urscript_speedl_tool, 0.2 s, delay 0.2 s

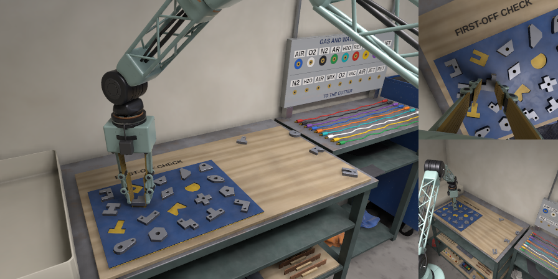R -209 570 764, 0 100 0, 100 0 -5, 41. Base. Camera 1485, 0 45 89, 100 0 0

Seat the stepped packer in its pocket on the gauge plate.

speedl(in_tool([0.003, -0.001, 0.019, 0.00, 0.00, 0.00]), a=5)
rq_move(207)
set_base([0.000, 0.000, 0.00])
